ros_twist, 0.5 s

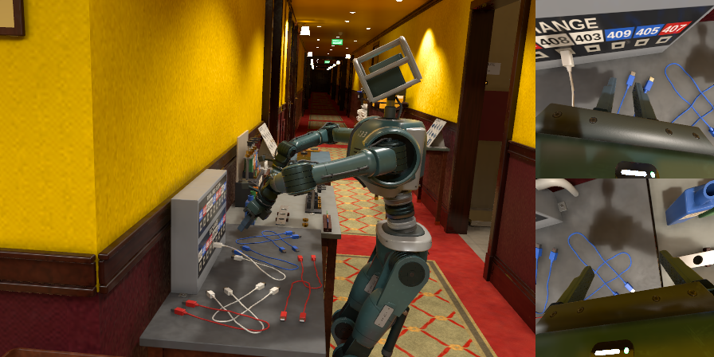R 458 -267 158, 34 0 -94, 1 -100 1, 110. L 510 54 119, 54 -21 -82, -37 -93 0, 29. Base. Camera 287 1739 645, 8 -98 -20, -99 -9 4

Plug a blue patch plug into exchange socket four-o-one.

right_twist: {linear: {x: 0.000, y: 0.000, z: 0.000}, angular: {x: 0.00, y: 0.00, z: 0.00}}
right_gripper: {position: 0.110}
left_twist: {linear: {x: -0.010, y: -0.027, z: -0.082}, angular: {x: -0.01, y: 0.00, z: -0.35}}
left_gripper: {position: 0.029}
cmd_vel: {linear: {x: 0.000, y: 0.000}, angular: {z: 0.000}}
